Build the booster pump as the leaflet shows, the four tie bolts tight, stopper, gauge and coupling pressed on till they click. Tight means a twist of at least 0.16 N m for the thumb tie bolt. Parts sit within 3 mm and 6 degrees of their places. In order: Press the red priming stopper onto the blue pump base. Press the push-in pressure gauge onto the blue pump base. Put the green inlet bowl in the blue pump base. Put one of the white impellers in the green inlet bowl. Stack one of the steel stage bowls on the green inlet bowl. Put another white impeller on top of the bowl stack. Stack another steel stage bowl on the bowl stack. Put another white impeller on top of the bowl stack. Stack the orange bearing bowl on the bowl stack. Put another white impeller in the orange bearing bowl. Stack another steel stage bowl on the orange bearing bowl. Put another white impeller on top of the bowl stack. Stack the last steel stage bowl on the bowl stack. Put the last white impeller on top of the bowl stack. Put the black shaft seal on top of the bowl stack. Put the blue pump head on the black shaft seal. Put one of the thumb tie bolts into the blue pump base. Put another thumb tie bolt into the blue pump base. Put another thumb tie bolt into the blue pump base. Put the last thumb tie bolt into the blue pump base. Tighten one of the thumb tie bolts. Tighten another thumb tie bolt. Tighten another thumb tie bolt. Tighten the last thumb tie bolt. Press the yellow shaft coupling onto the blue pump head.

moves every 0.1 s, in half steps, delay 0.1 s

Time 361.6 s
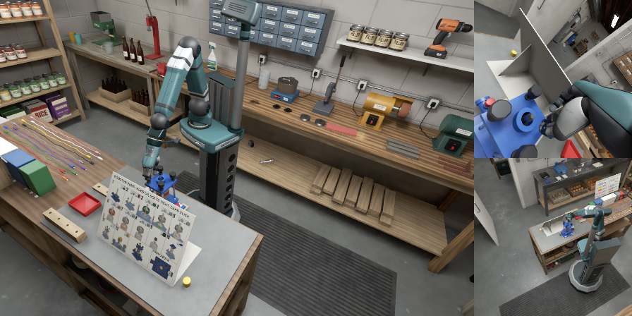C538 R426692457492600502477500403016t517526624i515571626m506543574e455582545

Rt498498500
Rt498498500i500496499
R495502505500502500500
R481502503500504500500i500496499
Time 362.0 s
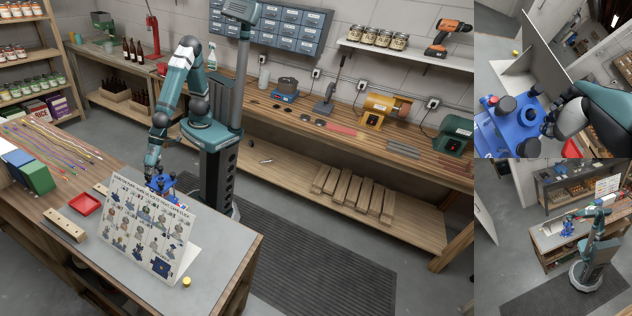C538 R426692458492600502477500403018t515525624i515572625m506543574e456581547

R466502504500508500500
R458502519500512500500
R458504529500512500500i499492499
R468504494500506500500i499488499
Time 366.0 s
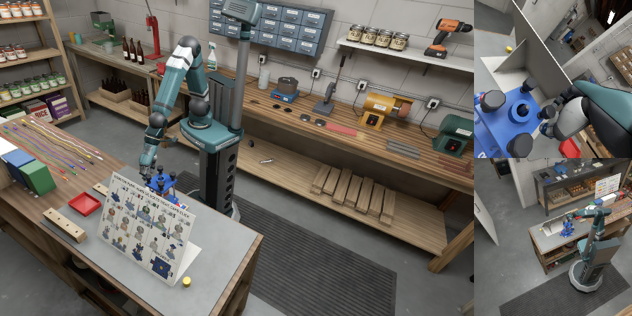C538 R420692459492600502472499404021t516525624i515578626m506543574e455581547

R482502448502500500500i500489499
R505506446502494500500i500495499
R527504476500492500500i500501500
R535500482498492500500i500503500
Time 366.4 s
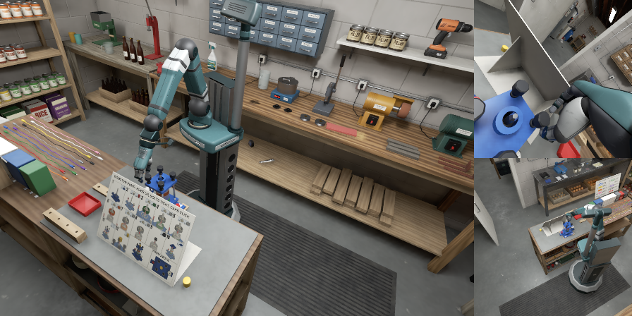C538 R419693452492600503473501404021t511519624i515566625m506543574e452583542

R535502476498492500500t505506500
R527502509t506509500
R516502553500500500500t504512499
R495500554500506500500t501506499
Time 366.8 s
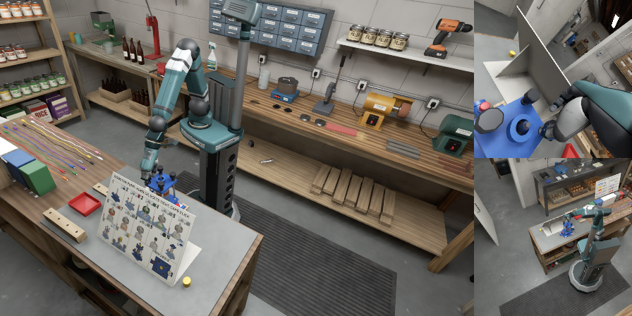C538 R425693453492600502477500403019t516523625i515569625m506543574e454583542

R473502526500508500500t499500500
R460504519500510500500t498498500
R458504527500510500500i499492499
R468502494t499498500i499489499
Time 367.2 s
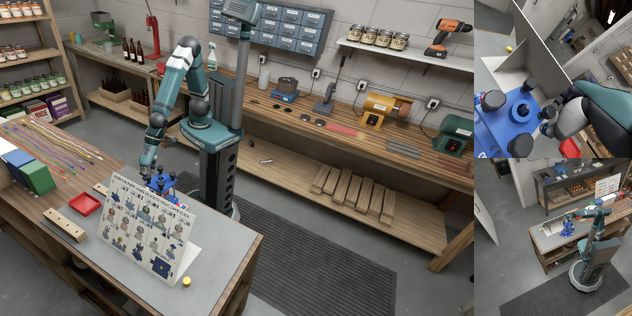C538 R420692459492600502472500404021t516525624i515578626m506543574e455581547

R482502448500500500500i501489499
R505504446502494500500i500496500
R527504476502492500500i500501500
R535500484498492500500t503504500i500503500
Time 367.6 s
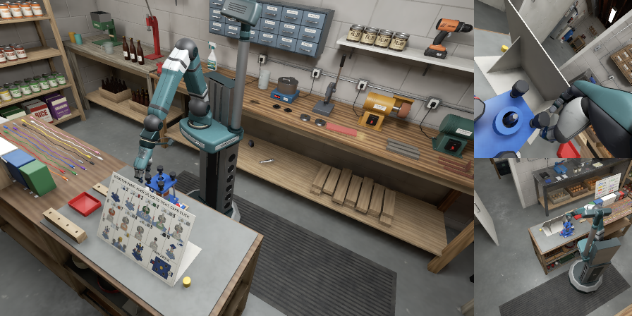C538 R419693452492600503473501404021t511519624i515567625m506543574e452583542

R533502475498492500500t505506500
R509506498500498500500t506509499
R486506534500506500500t504512499
R485504535t502511499
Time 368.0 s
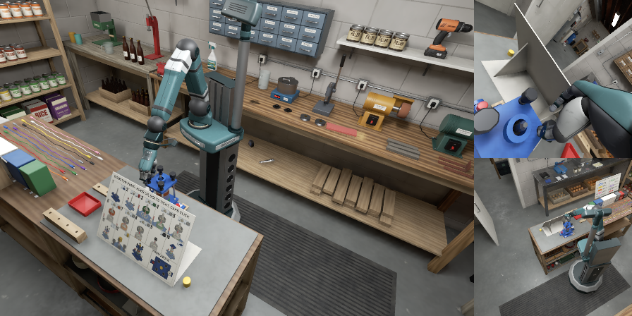C538 R423693452492600503476501403021t517520625i515570625m506543574e453583541

R494504517t499507499
Rt498500500
Rt498496500
Rt498497500i500497500
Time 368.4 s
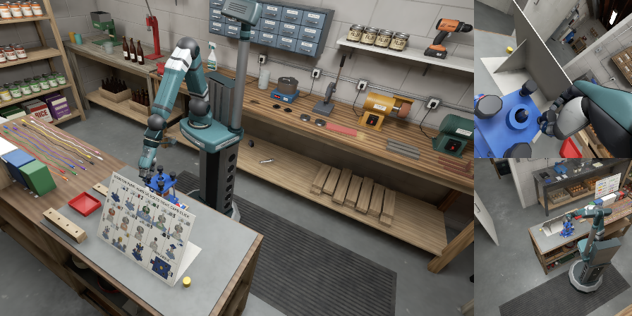C538 R422693455492600503474500403015t517527624i515570625m506543574e454582544

hold
Rt499499500i500496500
R500502500t500501500i500499500
Rt500506499i500496499m500500498
Rt500510498i501492498m500500497
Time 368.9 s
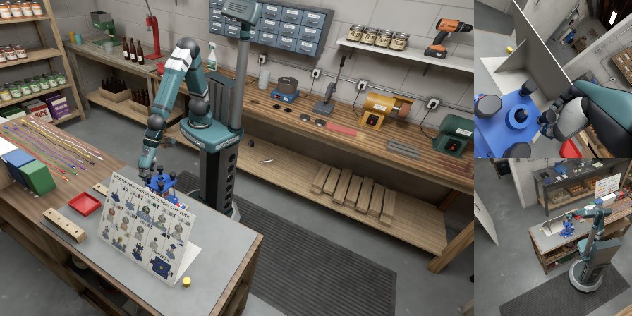C538 R421693455492600503474500403016t515525624i515568625m506543574e454582543

Rm500500497
Rt501508499i502491498m500500497
Ri501491498m500500497
Rm500500497
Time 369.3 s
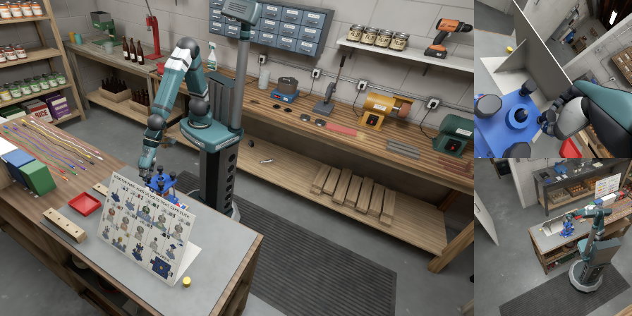C538 R421693455492600503474500403011t515529624i516567625m506543570e454582543

Rm500500497
Rm500500497
hold
Rm500500497
hold
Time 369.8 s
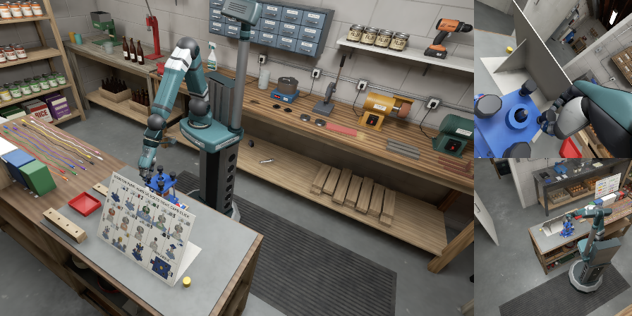C538 R421693455492600503474500403011t515529624i515567625m507543566e454582543

hold
Rm500501499
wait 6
Rt501505499i501495499m500500501
Rt500496500i500504500m500500502
Rt498495500i501505500m500500503
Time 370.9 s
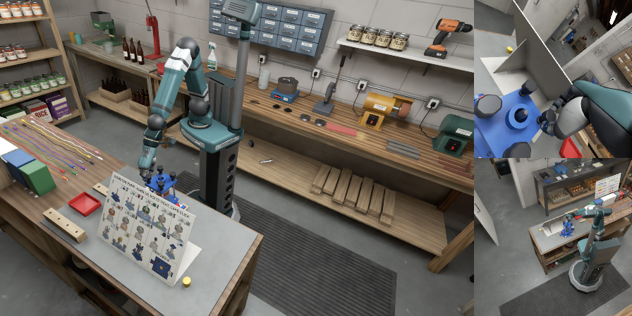C538 R421693455492600503474500403012t515529624i515567625m507544564e454582543

Rt493497500i507503500m500500503
Rt487502500i513498500
Rt485507500i515493500m500500502
Rt490508500i510492500
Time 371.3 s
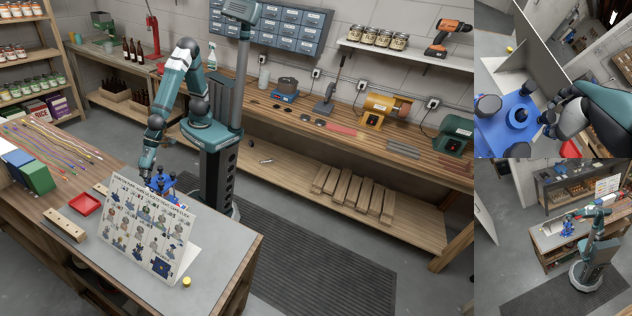C538 R421693455492600503474500403016t505526624i525569625m507544567e454582543

Rt498509500i502491499m500500502
Rt506511499i495489498
Rt509512499i493488497
Rt509506500i495492498
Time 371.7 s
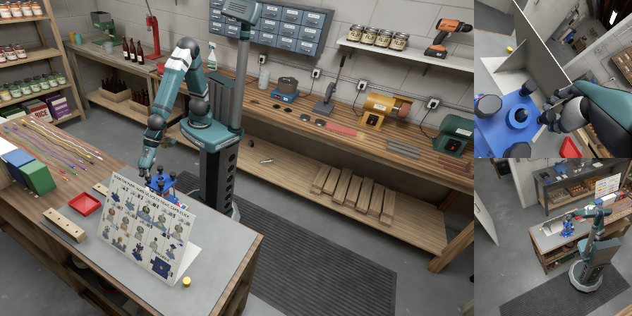C538 R421693455492600503474500403000t502537624i530560625m506544569e454582543

Rt509505499i495493497
Rt510505498i495493497m500500501
Rt510506498i493493497
Rt512507498i493493497
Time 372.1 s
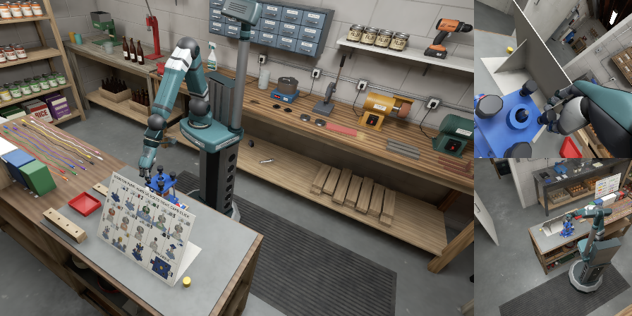C538 R422693455492600503474500403004t504534624i527561625m506544570e454582544

Rt512509497i492493497
Rt513510497i493492497
Rt512511497i494491497
Rt512512497
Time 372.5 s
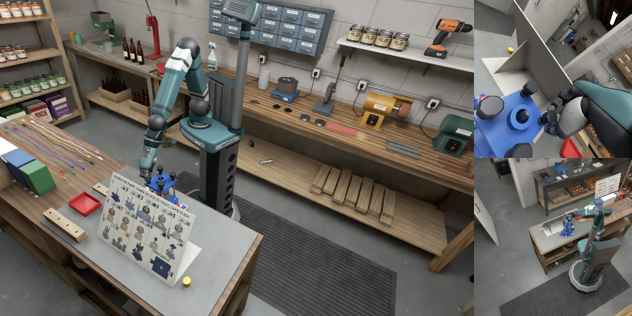C538 R422693455492600503474500403010t508530624i518565625m506544570e454582543

Rt508499500i497502500
Rt508496500i498505500
Rt505496500i498505500
Rt496497500i503503500
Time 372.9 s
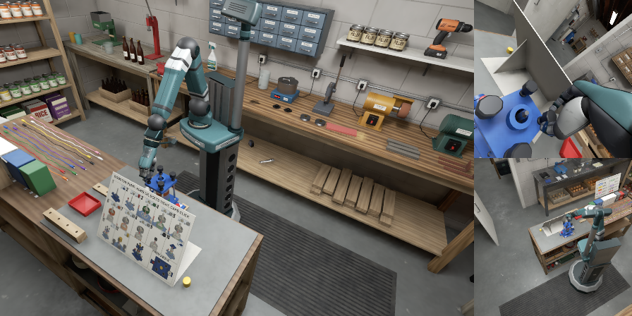C538 R422693455492600503474500403015t517527624i515569625m507544570e454582543

Rt488500500i510499500
Rt483505500i515495500
Rt486508499i514493499
Rt494509499i506492499
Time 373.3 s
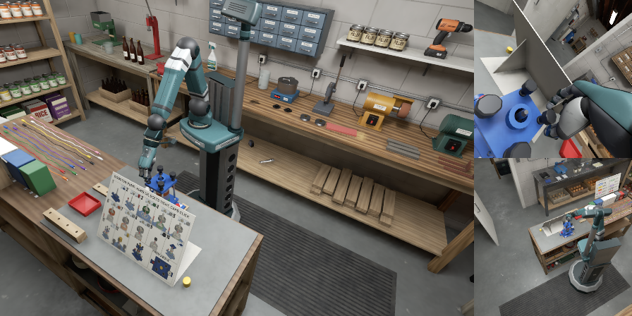C538 R421693455492600503474500403014t502527625i527568626m507544570e454582544

Rt503511499i498490498
Rt509512499i494488497
Rt510508500i494491498
Rt510507500
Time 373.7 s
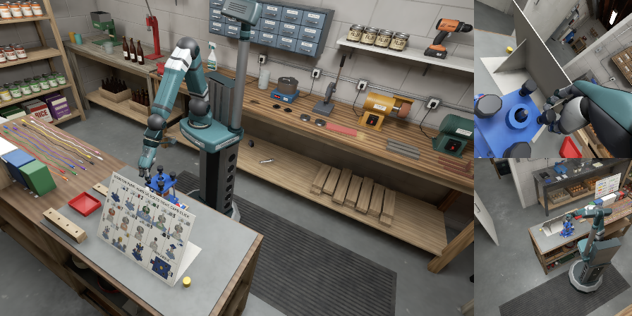C538 R421693455492600503474500403002t501535624i529560625m507544570e454582544

Rt510506499i495493498
Rt511507498i494493497
Rt513507498i493493497
Rt515507498i493493497
Rt516508498i493493497
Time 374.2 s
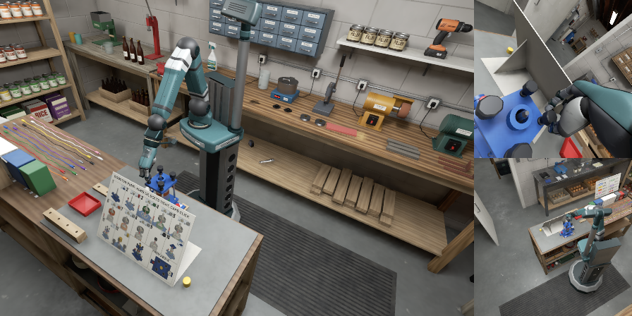C538 R422693455492600503474500403005t501534623i524562625m507544570e454582543

Rt518509498i494492497
hold
Rt514510498i497491497
Rt509506498i499495498
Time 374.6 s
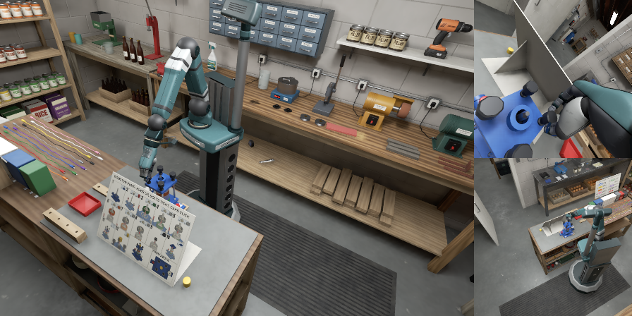C538 R422693455492600503475500403011t510529624i517565625m507544570e454582543

Rt506499500i498503500
Rt506495500i498506500
Rt504496500i499505500
Rt501497500
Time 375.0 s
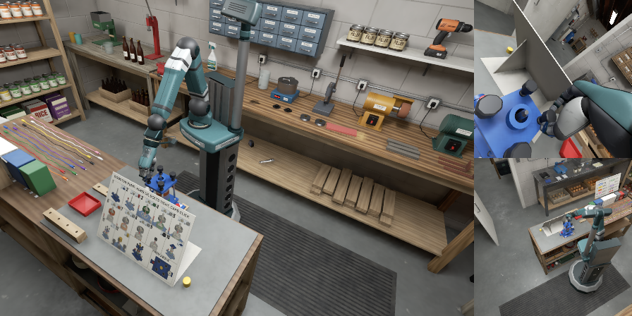C538 R422693455492600503474500403016t516526624i514570625m507544570e454582543

Rt499499500
hold
Rt501500500
Rt499499500i500499500m500499503
Ri501499500m500499504
hold
R494490509498504500500
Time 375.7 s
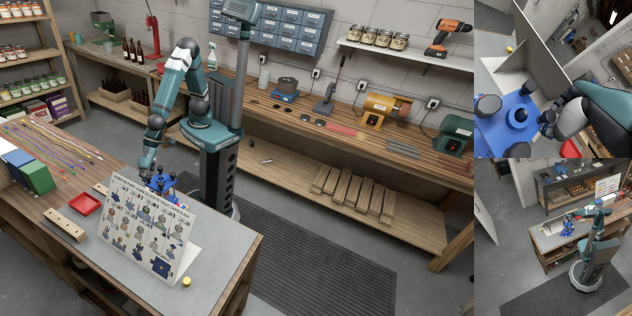C538 R421693455492600503474500403019t516524624i515571625m507543572e454582544

R485476519498508500500
R465474543499514498500
R442480566499524498500
R430486582499530496500
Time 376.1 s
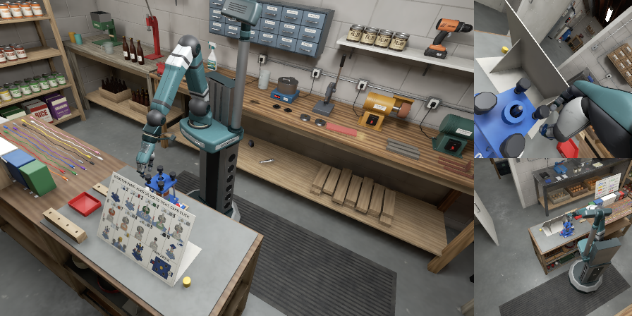C538 R418689460493600502468500405019t515523624i515571625m507543574e455581549

R425488588499532496500
R422488590499534498500
R420488591499536498500
R421488594499536498500
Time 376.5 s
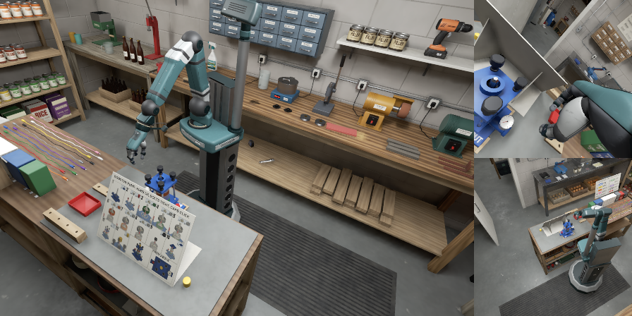C538 R404686476496600501448499415019t515523624i515571625m507543574e457579559

R423488596499538498500
R426486601499538498500
R429486604499538498500
R437488606499538498500
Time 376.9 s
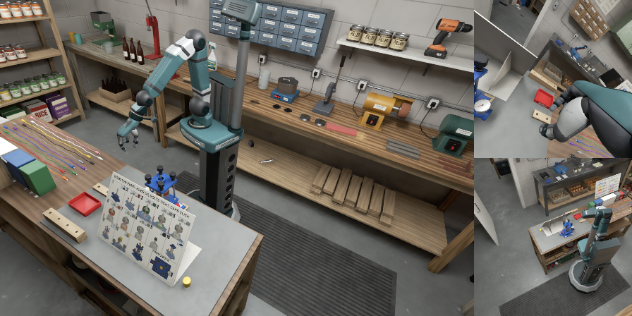C538 R389683495499600500427499432019t515523624i515571625m507543574e460578565

R442488609498538500500
R449488613498538500500
R455488615498538500500
R461488616498540500500
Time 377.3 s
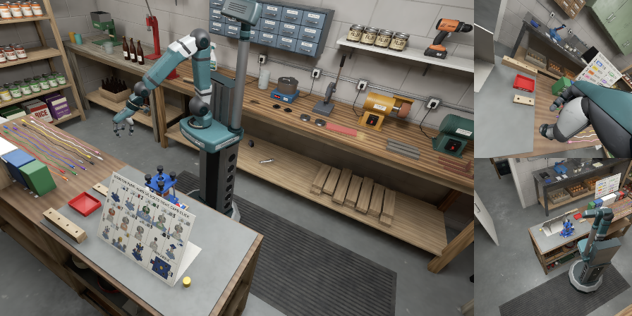C538 R378680516501600497411499455019t515523624i515571625m507543574e465578569

R467488617498540500500
R471488618498538500500
R475488617498538500500
R477488618498538500500
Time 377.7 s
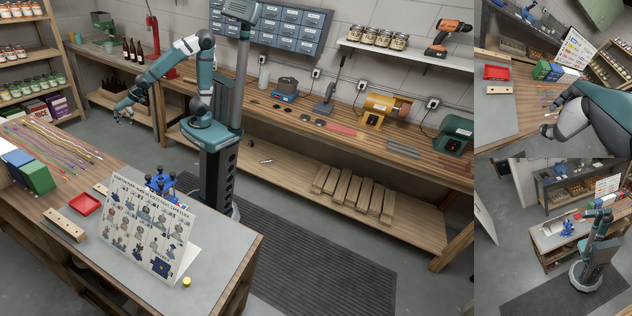C538 R371677538501600494402499481019t515523624i515571625m507543574e470578570

R479488618498540500500
R479488616498538500500
R480488615498536500500
R483492601498530500500
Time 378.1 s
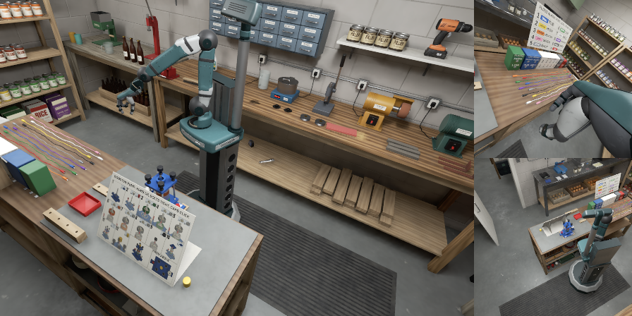C538 R367674561499600491400500509019t515523624i515571625m507543574e472578569

R487494579500524502500
R492498549500514502500
R498500524
hold
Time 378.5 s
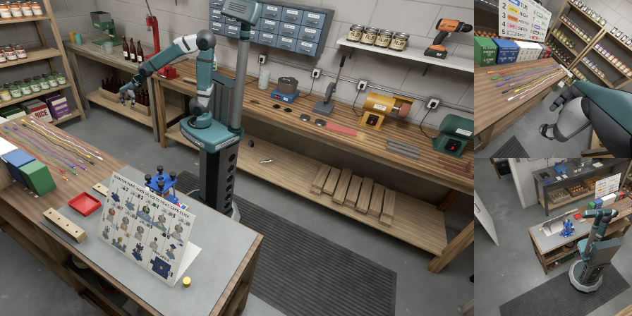C538 R364672575497599489404500526019t515523624i515571625m507543574e471578568

hold
hold
hold
hold
B500500503
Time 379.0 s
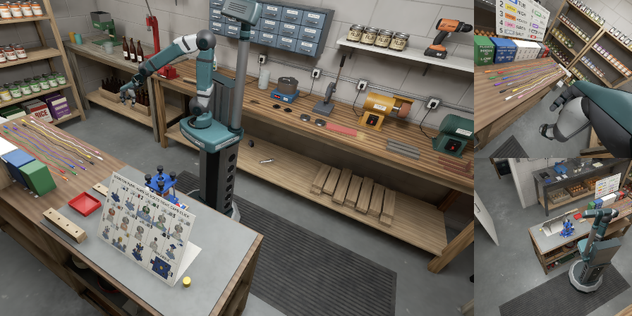C538 R364672577497599490404500527019t515523624i515571625m507543574e471578568

B499500509
B498500515
B497500520
R500502500 B496500526
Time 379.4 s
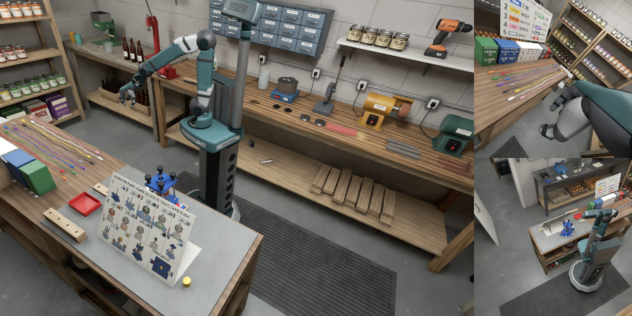C538 R364672574497599490403500524019t515523624i515571625m507543574e471578568

B496500531
B495500536
B495500541
R500502500 B494500546
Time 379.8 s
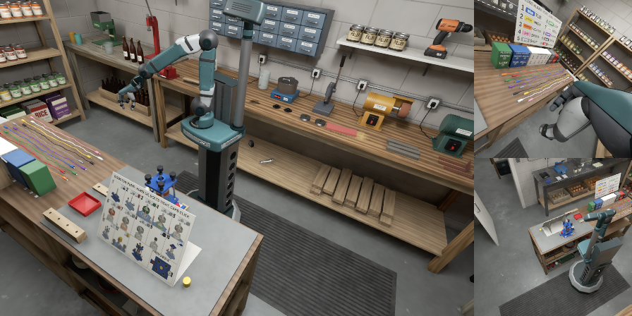C538 R366672565498599490401500515019t515523624i515571625m507543574e473578569

B493500551
B492500555
B492500559
R500502498 B492499563
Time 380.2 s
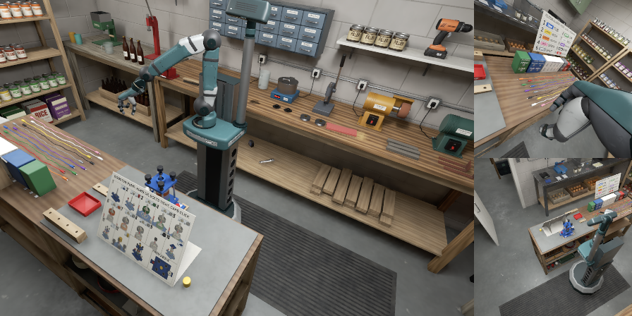C538 R372672551500599489400500499019t515523624i515571625m507543574e477578571

B491499567
B490499570
B490499573
B490499577
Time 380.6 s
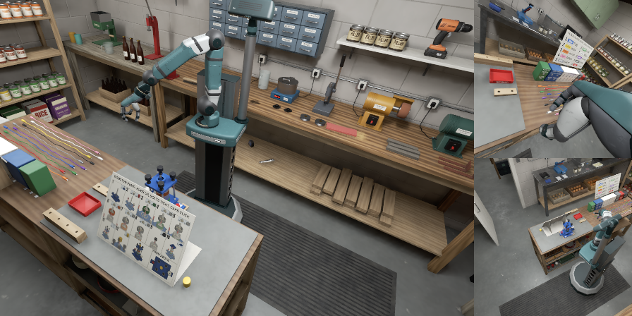C538 R382672534502599489402500479019t515523624i515571625m507543574e481578575

B490499579
B489499582
B488499584
B488499585
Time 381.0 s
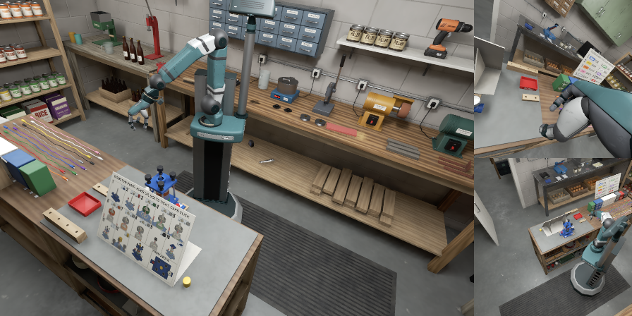C538 R398672517504599490410500457019t515523624i515571625m507543574e484578580

B489499586
B489499587
B488499588
B488499588
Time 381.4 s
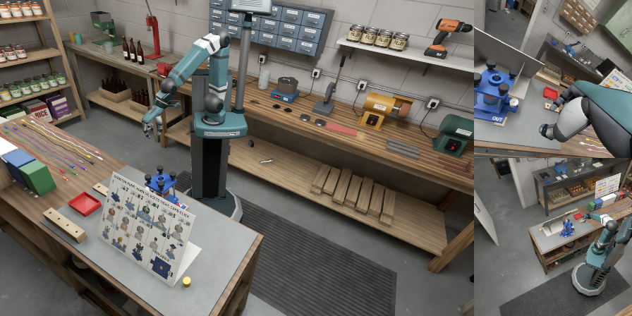C538 R420672503507599492424500435019t515523624i515571625m507543574e487578586

B488499588
B488499588
B488499588
B489499586
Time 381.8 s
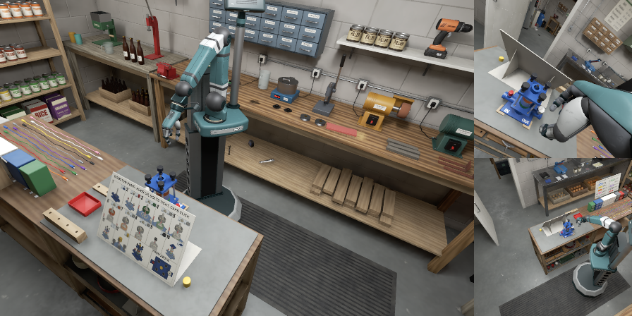C538 R444672496509599494443500418019t515523624i515571625m507543574e488578593

B489499584
B489499582
B489499581
B489499578
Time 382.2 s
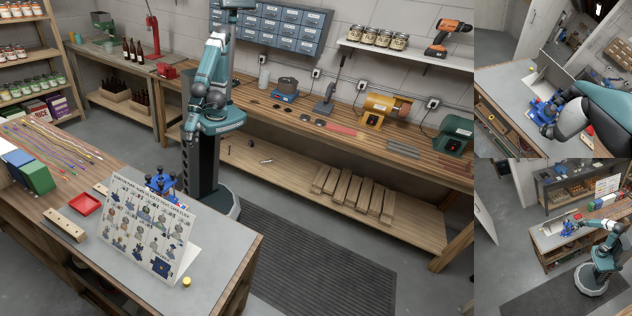C538 R469672495510599496465500406019t515523624i515571625m507543574e487578600

B490499575
B491499572
B491499569
B491499565
